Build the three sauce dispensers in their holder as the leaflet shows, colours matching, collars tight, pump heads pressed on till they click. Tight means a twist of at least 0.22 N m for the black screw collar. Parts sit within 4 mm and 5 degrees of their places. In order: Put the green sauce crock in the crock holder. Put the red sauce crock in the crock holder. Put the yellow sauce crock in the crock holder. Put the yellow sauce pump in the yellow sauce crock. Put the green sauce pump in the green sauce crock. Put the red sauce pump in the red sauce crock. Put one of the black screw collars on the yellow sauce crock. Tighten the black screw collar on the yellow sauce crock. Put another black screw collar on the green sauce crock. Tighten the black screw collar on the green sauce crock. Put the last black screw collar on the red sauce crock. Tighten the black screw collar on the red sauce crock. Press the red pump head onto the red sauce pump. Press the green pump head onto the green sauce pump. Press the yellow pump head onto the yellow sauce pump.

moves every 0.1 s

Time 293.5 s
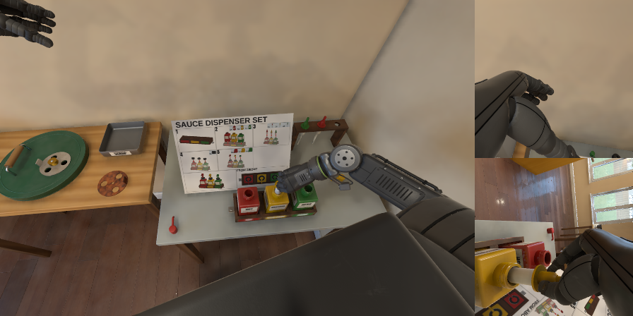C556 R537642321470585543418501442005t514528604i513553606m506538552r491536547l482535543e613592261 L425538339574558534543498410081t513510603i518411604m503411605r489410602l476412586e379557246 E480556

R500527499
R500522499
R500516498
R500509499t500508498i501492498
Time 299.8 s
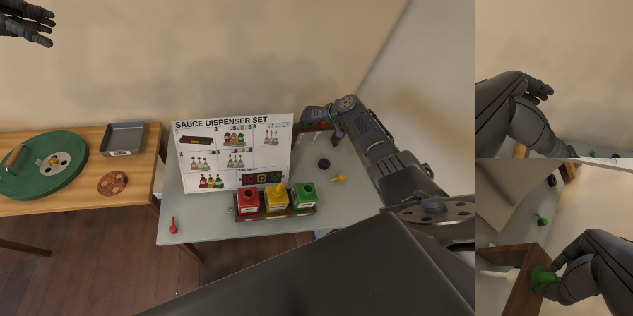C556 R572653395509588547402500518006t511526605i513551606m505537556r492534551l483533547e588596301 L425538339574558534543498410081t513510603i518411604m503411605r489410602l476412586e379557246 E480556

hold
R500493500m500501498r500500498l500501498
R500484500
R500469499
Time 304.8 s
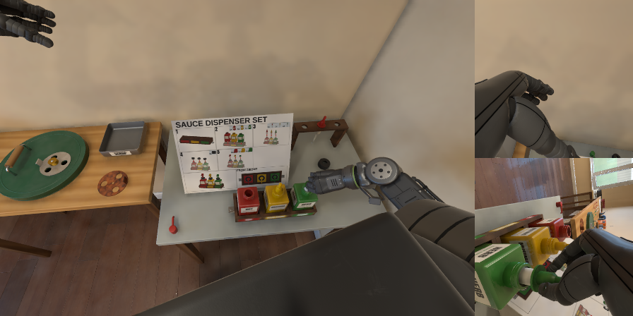C556 R561647323483583553406502466006t512526605i513551605m505538553r491536547l482536543e610595241 L425538339574558534543498410081t513510603i518411604m503411605r489410602l476412586e379557246 E480556

R500515499
R500508498
hold
hold
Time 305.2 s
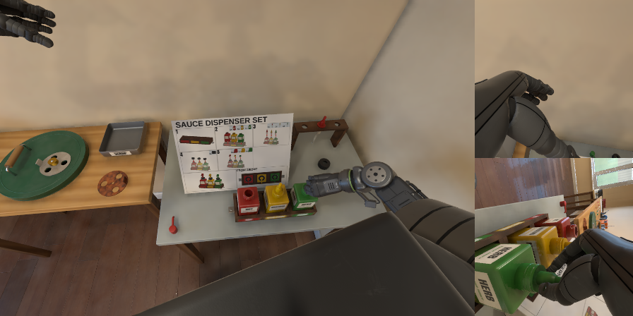C556 R561651323483583553406503466006t512526605i513551605m505538553r491536547l482536543e609597241 L425538339574558534543498410081t513510603i518411604m503411605r489410602l476412586e379557246 E480556

hold
Rt500506499i501495499
Rt501500500i500499500
Rt500499500i500501500
Rt500498500i499501500
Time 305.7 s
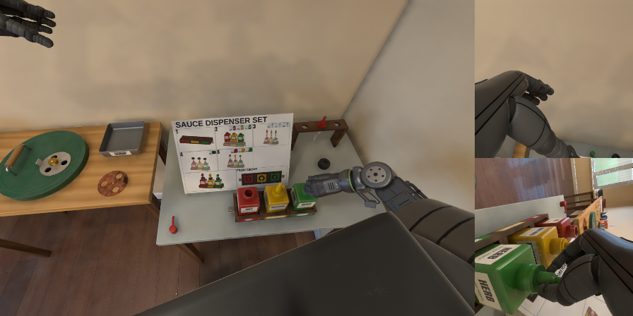C556 R561651323483583553406503466009t512524605i513553606m505538553r491536547l482536543e609597241 L425538340574558534543498410081t513510603i518411604m503411605r489410602l476412586e379557246 E480556

Rt500498500i500502500
R501498500t500497500i500503500
R500493500t500493500i500508500m500500502r500498502l500498502
R500487502t501491500i500510500m500498504r500498503l500499502
R499481509500503500500m500499506r500499505l501498504
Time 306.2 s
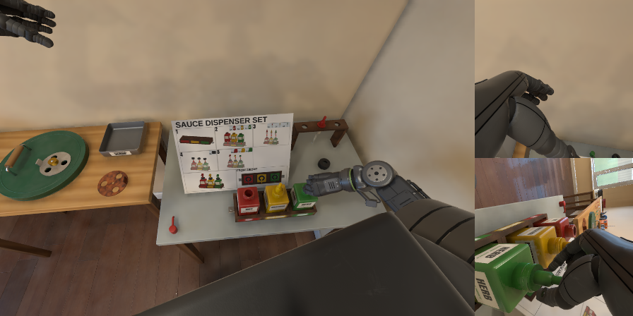C556 R561649323483583553406503466018t512518605i513560606m505537555r491534549l481534544e609596241 L425538339574558534543498410081t513510603i518411604m503411605r489410602l476412586e379557246 E480556

R499477519500505500500m500500505r500499504
R498476534499509501500m500500505l500500502
R497478548499513501500r500500502l500500501
R496484561498516501500r500500502l500500501
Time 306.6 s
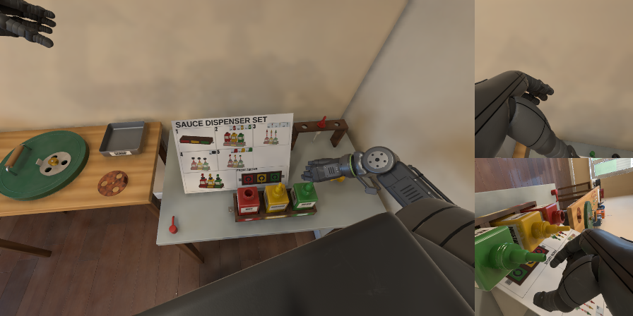C556 R561642333488584553403502474024t513514605i513564606m505536561r491534553l482534547e610596249 L425538340574558534544498410081t513510603i518411604m503411605r489410602l476412586e379557247 E480556

R496488569498518501500
R499491572498520501500r500500502l500500501
R505493572499521501500l500500501
R514493569499521500500l500500501
